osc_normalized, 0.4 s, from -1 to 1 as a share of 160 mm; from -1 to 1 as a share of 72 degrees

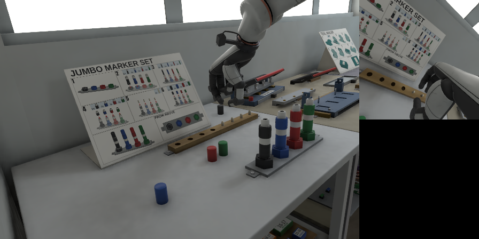R 683 121 948, -2 -1 -100, 100 3 -2, 17, tips 24 37 155, 25 90 157, 9 62 106, -14 57 94, -30 55 85. Base. Camera 60 553 1167, 87 -37 -32, -42 -90 -10

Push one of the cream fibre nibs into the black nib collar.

[0.190, -0.055, -0.134, -0.003, 0.000, 0.102, 0.82, 0.001, 0.014, 0.001, 0.003, -0.010, -0.002, 0.000, 0.000, 0.000, 0.000, 0.000, 0.000, 0.000, 0.000, 0.000, 0.000, 0.000, 0.000]
